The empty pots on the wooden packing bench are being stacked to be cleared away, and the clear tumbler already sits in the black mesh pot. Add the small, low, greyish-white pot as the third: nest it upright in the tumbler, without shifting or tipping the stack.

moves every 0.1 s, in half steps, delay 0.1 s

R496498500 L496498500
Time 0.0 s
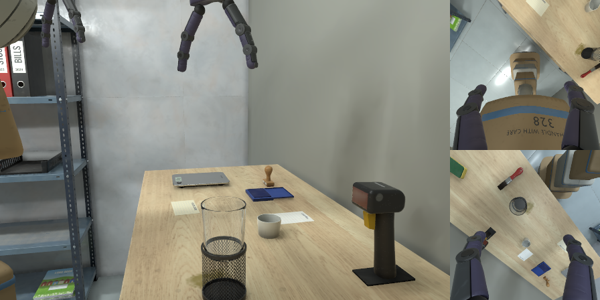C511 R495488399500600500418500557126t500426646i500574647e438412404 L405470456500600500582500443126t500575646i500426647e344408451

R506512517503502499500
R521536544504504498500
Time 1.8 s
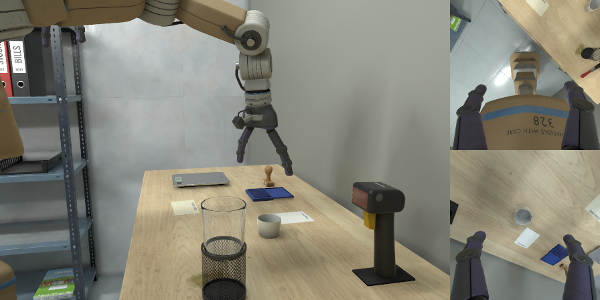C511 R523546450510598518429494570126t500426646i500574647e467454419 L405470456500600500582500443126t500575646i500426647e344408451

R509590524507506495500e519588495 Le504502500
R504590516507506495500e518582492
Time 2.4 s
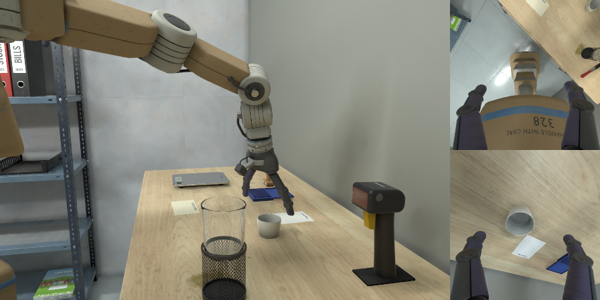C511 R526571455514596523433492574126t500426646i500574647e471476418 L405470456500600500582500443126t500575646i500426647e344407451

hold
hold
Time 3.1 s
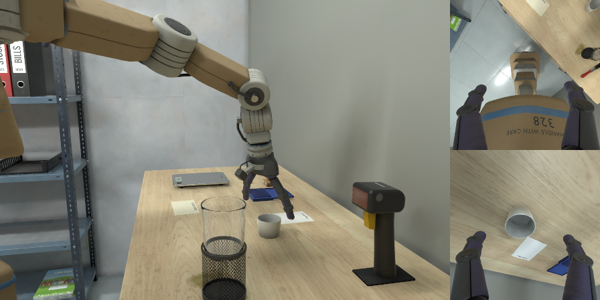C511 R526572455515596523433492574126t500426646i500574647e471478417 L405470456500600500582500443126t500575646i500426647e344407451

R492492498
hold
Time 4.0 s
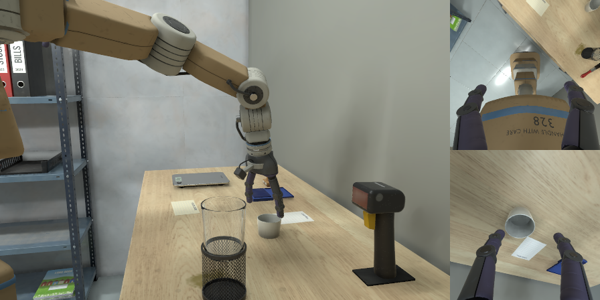C511 R526571455514596523433492574064t500470657i500550655e471477418 L405470456500600500582500443126t500575646i500426647e344407451

Rt500556473
hold
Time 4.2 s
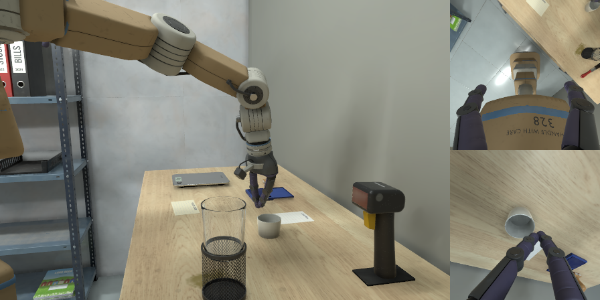C511 R526571455515596523433492574000t500521644i500530658e471477418 L405470456500600500582500443126t500575646i500426647e344407451

Rt500514491i500486499
Rt500506494i500475491
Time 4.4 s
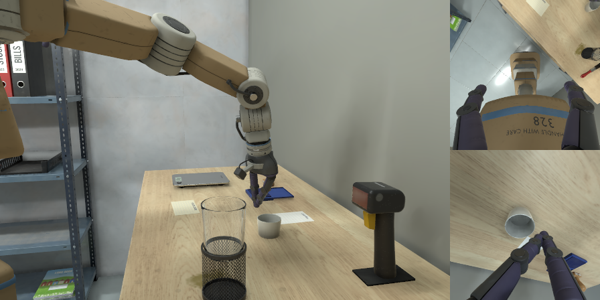C511 R526571455514596523433492574000t500523643i500534658e471477418 L405470456500600500582500443126t500575646i500426647e344407451

Rt500492499i500474475
Rt500479503i500476458
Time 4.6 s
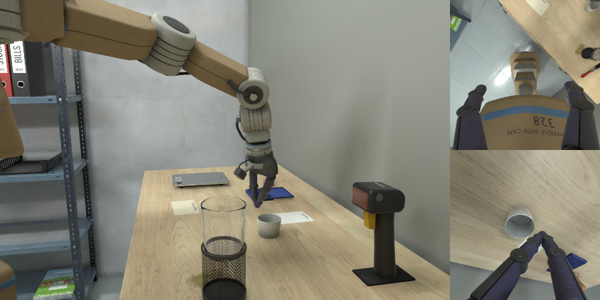C511 R526571455514596523433492574000t500521644i500529656e471477418 L405470456500600500582500443126t500575646i500426647e344407451

Rt500481502i500485457
Rt500485503i500484465
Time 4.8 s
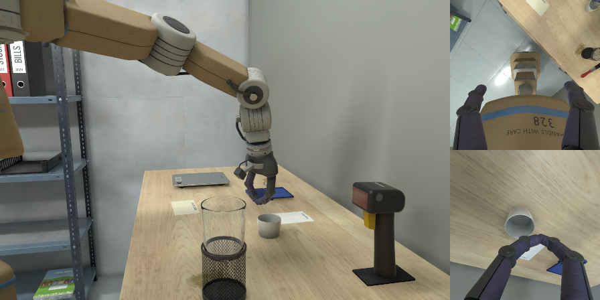C511 R526571455515596523433492574000t500511643i500522637e471477418 L405470456500600500582500443126t500575646i500426647e344407451

Rt500492500i500500487
Rt500495501i500502497
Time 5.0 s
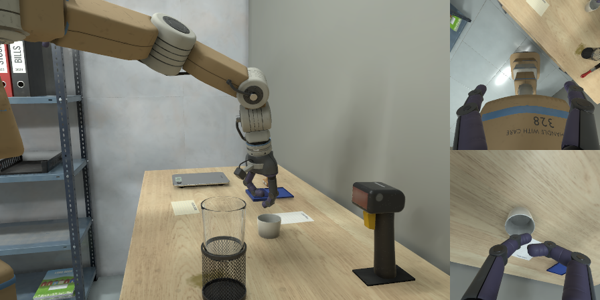C511 R526571455514596523433492574000t500503644i500511612e471477418 L405470456500600500582500443126t500575646i500426647e344407451

Rt500497501i500501498
Rt500502501i500498501
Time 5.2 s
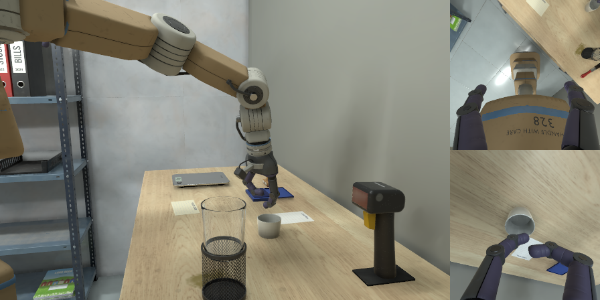C511 R526571455514596523433492574000t500499645i500513611e471477418 L405470456500600500582500443126t500575646i500426647e344407451

Rt500514498i500494517
Rt500528492i500493534
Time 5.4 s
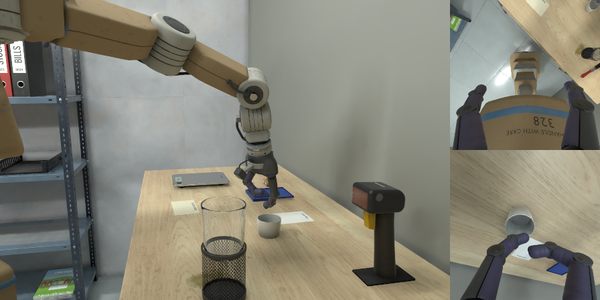C511 R526571455515596523433492574000t500500645i500512612e471477418 L405470456500600500582500443126t500575646i500426647e344407451

Rt500535486i500502539
Rt500530486i500502528
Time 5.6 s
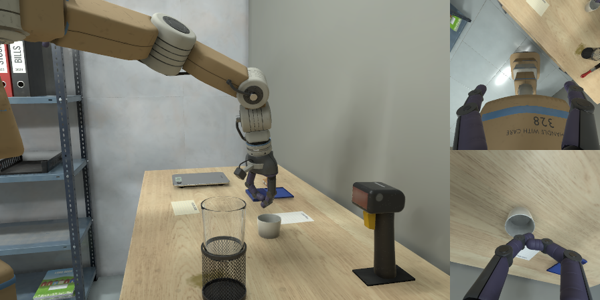C511 R526571455515596523433492574000t500504650i500508634e471477418 L405470456500600500582500443126t500575646i500426647e344407451

Rt500535480i500500514
Rt500525482
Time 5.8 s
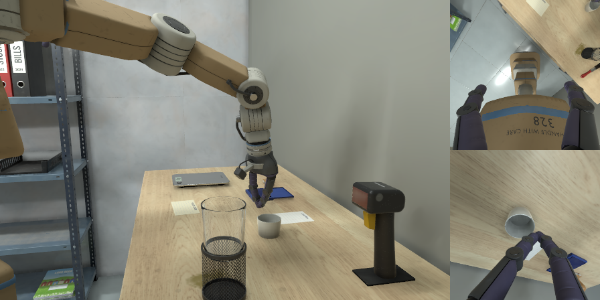C511 R526571455515596523433492574000t500519645i500529657e471477418 L405470456500600500582500443126t500575646i500426647e344407451

Rt500519485i500482499
Rt500517485
Rt500494502
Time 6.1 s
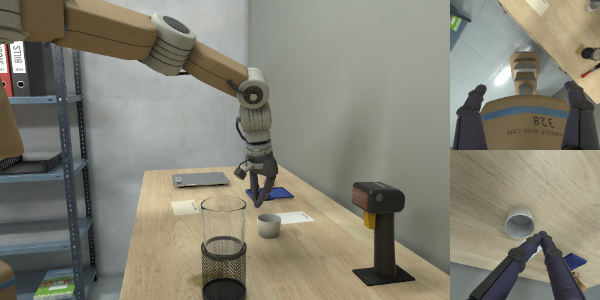C511 R526571455514596523433492574000t500522644i500532658e471477418 L405470456500600500582500443126t500575646i500426647e344407451

Rt500494502i500479498
Rt500494502
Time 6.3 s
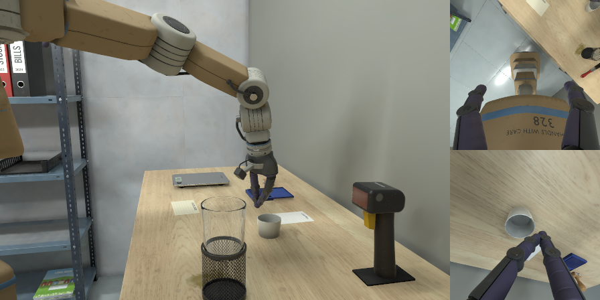C511 R526571455514596523433492574000t500518645i500529658e471477418 L405470456500600500582500443126t500575646i500426647e344407451

Rt500494502
Rt500494502
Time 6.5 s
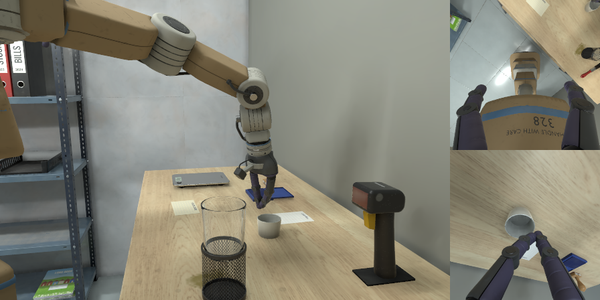C511 R526571455515596523433492574000t500511648i500522658e471477418 L405470456500600500582500443126t500575646i500426647e344407451

Rt500494502
Rt500495502i500491498
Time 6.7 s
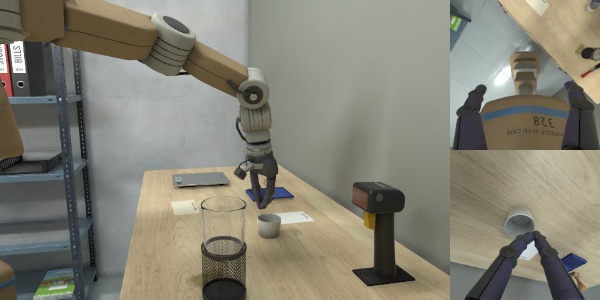C511 R526571455515596523433492574000t500507649i500519657e471477418 L405470456500600500582500443126t500575646i500426647e344407451

Rt500495502
Rt500495502
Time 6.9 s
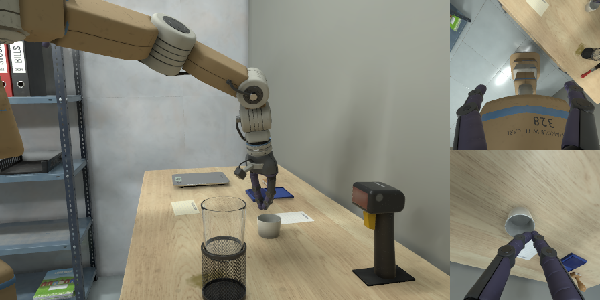C511 R526571455514596523433492574000t500504650i500517657e471477418 L405470456500600500582500443126t500575646i500426647e344407451

Rt500495502
Rt500495502
Rt500495501
Rt500495501
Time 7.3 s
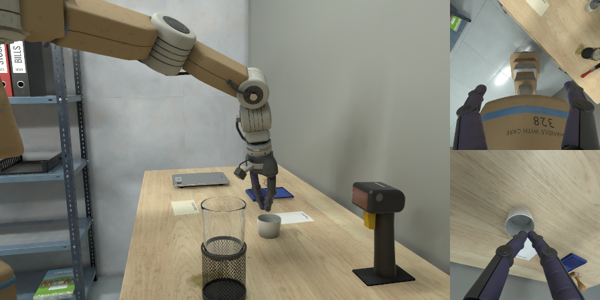C511 R526571455514596523433492574000t500496654i500511656e471477418 L405470456500600500582500443126t500575646i500426647e344407451

R497504498t500495501i500499500
R501516498t500495501
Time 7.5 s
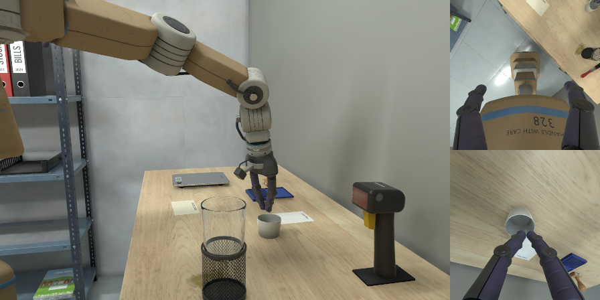C511 R526571455515596523433492574001t500493654i500510655e471477418 L405470456500600500582500443126t500575646i500426647e344407451

R501528498t500495501
R499534497500502500500t500495501
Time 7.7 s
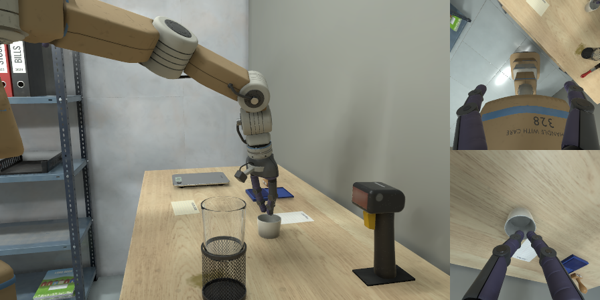C511 R526574455514596523433493573004t500489655i500510656e471479417 L405470456500600500582500443126t500575646i500426647e344407451

R497524498t500495501
R494510499500500500500t500495501
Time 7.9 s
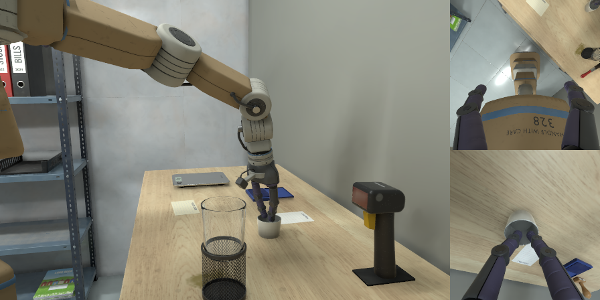C511 R526578455514596523433492574007t500486655i500510656e473483415 L405470456500600500582500443126t500575646i500426647e344407451

Rt500495501
Rt500495501
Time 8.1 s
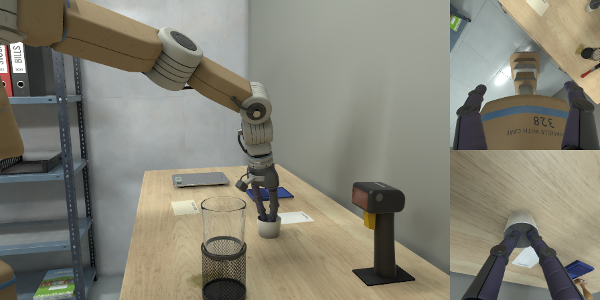C511 R526579455514596523433493574010t500483656i500510656e474485414 L405470456500600500582500443126t500575646i500426647e344407451

Rt500495501
R494494499t500492501
R491494499t500492500
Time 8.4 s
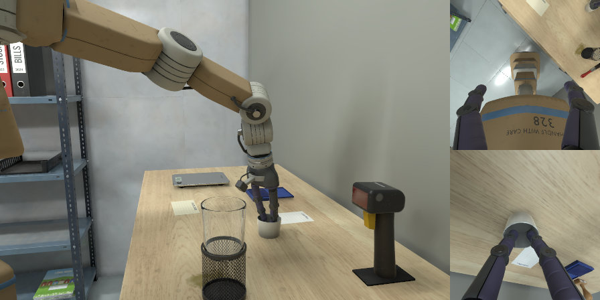C511 R526579455514596523433493574015t500479657i500510656e474485414 L405470456500600500582500443126t500575646i500426647e344407451

R489494503
R488494505t500494500
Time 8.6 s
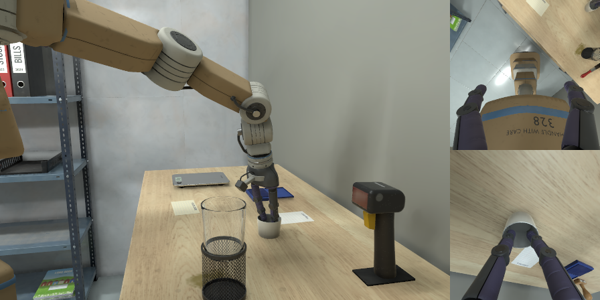C511 R526579456514596523433492574019t500474657i500510655e473484414 L405470456500600500582500443126t500575646i500426647e344407451

R488496505t500492500
R489496503t500492500
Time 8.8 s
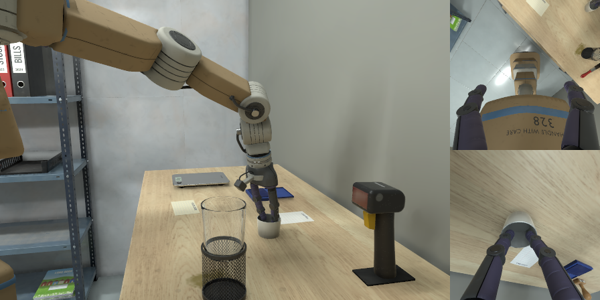C511 R526579456514596523433493574019t500472657i500508655e473484415 L405470456500600500582500443126t500575646i500426647e344407451

R490496501t500492500
Rt500492500
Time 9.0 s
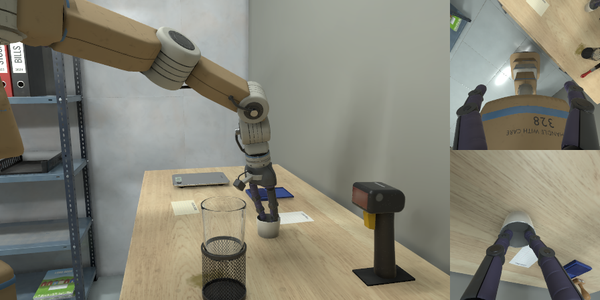C511 R525579457514596523433493574020t500469657i500506654e473484415 L405470456500600500582500443126t500575646i500426647e344407451

Rt500492500
hold
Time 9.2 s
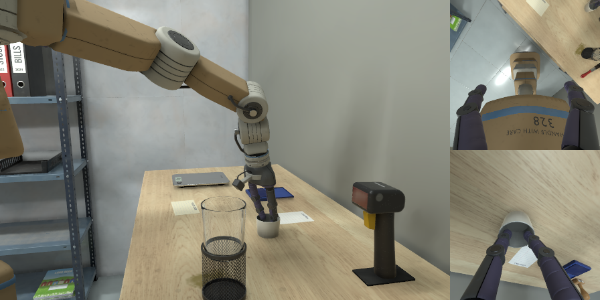C511 R525579457514596523433493574020t500468657i500504654e472484415 L405470456500600500582500443126t500575646i500426647e344407451

hold
R495494497
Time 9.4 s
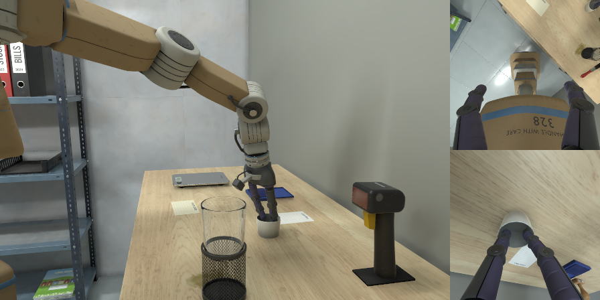C511 R525579457514596523433492574020t500467657i500503654e472484415 L405470456500600500582500443126t500575646i500426647e344407451

R495490497
R495484497
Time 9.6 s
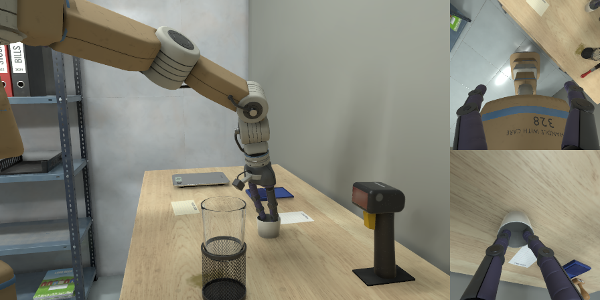C511 R525578457514596523433492574020t500466657i500503654e472484415 L405470456500600500582500443126t500575646i500426647e344407451

R495478497
R494470499
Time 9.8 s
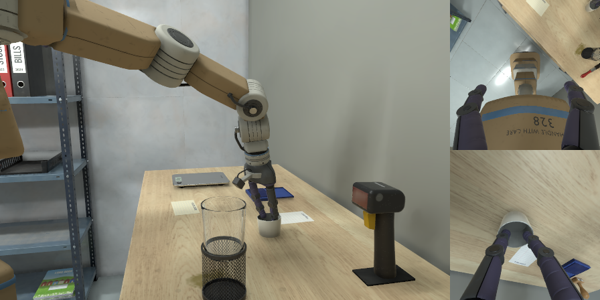C511 R525577457514596523433492574021t500466657i500503654e472483416 L405470456500600500582500443126t500575646i500426647e344407451

R494458499
R492446498t500493499e492470514
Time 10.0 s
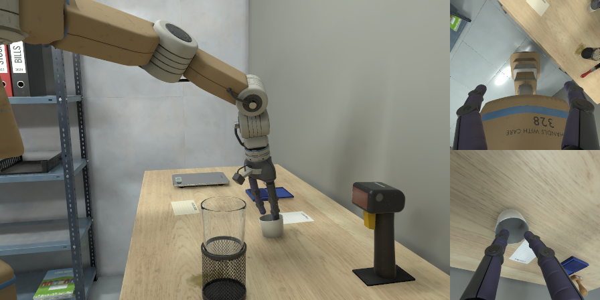C511 R525574457514596523433492574029t500462657i500507655e471481417 L405470456500600500582500443126t500575646i500426647e344407451

R495438497t500494499e487468511
R494456499t500493499
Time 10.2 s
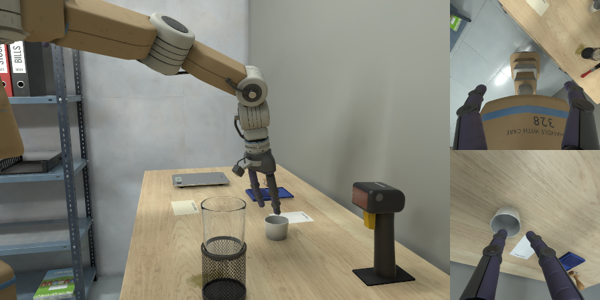C511 R524569457514596523433492574034t500459657i500509655e470477419 L405470456500600500582500443126t500575646i500426647e344407451

Rt500492499
R495496497t500492499
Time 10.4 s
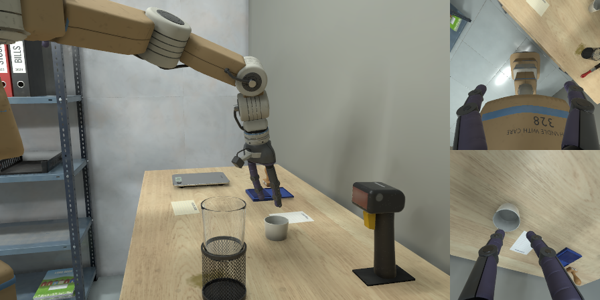C511 R524565457514596523433493574039t500454656i500510655e468474420 L405470456500600500582500443126t500575646i500426647e344408451

Rt500492498
Rt500493498i500501500
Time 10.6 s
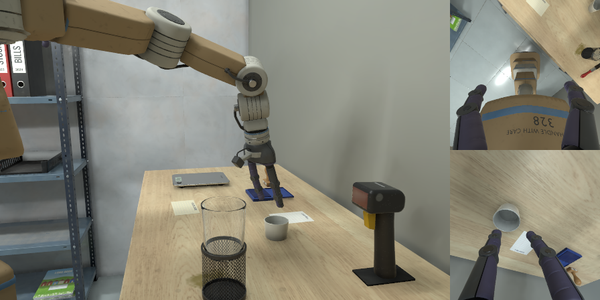C511 R524565457514596523433493574044t500449655i500510655e469474420 L405470456500600500582500443126t500575646i500426647e344408451

Rt500493498i500510501
Rt500489497i500531501
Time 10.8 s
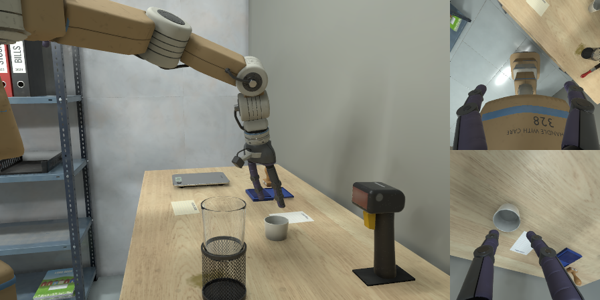C511 R524565457514596523433492574050t500444654i500510655e468474420 L405470456500600500582500443126t500575646i500426647e344408451

Rt500484494i500551496
Rt500486493i500548492
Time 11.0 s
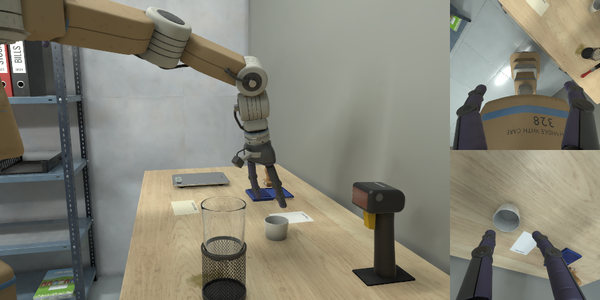C511 R524565457514596523433493574074t500437652i500528657e468474420 L405470456500600500582500443126t500575646i500426647e344408451

Rt500491495i500537490
hold
